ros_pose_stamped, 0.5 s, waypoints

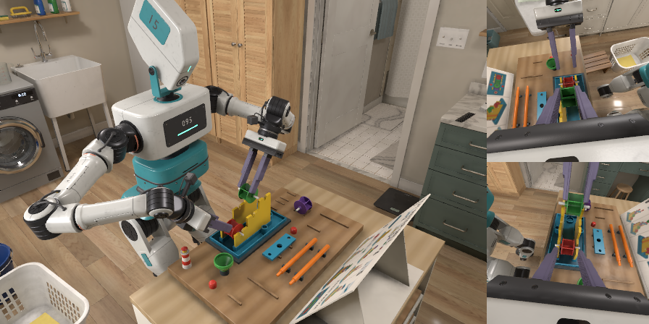R 432 -181 138, 9 70 -71, 99 -13 0, 48. L 447 -63 210, -6 -56 -82, -99 11 0, 35. Camera 987 -792 832, -52 69 -51, 81 59 -3
right_pose: {position: {x: 0.4321, y: -0.1814, z: 0.1383}, orientation: {x: -0.696, y: -0.608, z: -0.287, w: 0.254}}
right_gripper: {position: 0.0484}
left_pose: {position: {x: 0.4473, y: -0.0634, z: 0.2099}, orientation: {x: 0.638, y: -0.711, z: 0.197, w: 0.222}}
left_gripper: {position: 0.0354}

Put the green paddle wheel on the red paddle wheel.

right_pose: {position: {x: 0.4321, y: -0.1812, z: 0.1384}, orientation: {x: -0.695, y: -0.607, z: -0.287, w: 0.254}}
left_pose: {position: {x: 0.4447, y: -0.0763, z: 0.1699}, orientation: {x: 0.633, y: -0.714, z: 0.201, w: 0.222}}
left_gripper: {position: 0.0248}
